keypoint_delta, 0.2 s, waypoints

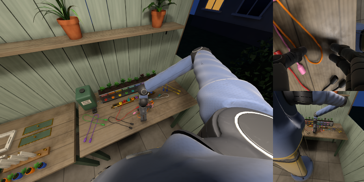R 55 866 427, 0 100 0, 17 0 -99, 58, tips 0 -41 177, 15 40 178, -15 39 178. Base. Camera 1736, 0 75 66, 100 0 0

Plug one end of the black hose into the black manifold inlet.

R500470501501500494499500502t500500500i500500500m500500500 B500500500
